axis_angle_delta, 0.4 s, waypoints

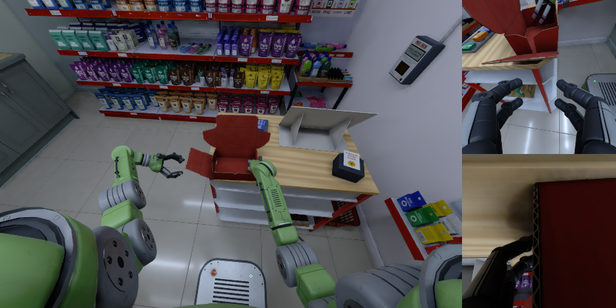R 625 -95 886, 66 2 -75, -1 100 1, 3, tips 19 -5 144, 18 14 143, -18 15 143, -18 -4 144. L 557 313 913, 21 -79 -57, -97 -11 -21, 55, tips 18 36 146, 18 -35 147, -18 -36 147, -18 36 146. Base. Head 5 52. Camera 108 7 1622, 62 5 -79, 8 -100 0

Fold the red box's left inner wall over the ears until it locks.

right position: 0.1 0.0 -0.1; rotation: -0.15 -0.74 -0.66 1.0; gripper: 0.0; thumb: 0.0 1.9 -1.2; index: 0.0 -2.5 -1.3; middle: 0.0 -2.6 -1.4; ring: 0.0 2.7 -1.7
left position: -0.3 -1.6 -0.8; rotation: -0.02 0.01 1.00 1.0; gripper: 5.5; thumb: 0.0 0.0 0.0; index: 0.0 0.0 0.0; middle: 0.0 0.0 0.0; ring: 0.0 0.0 0.1
base: 0.0 0.0 0.0
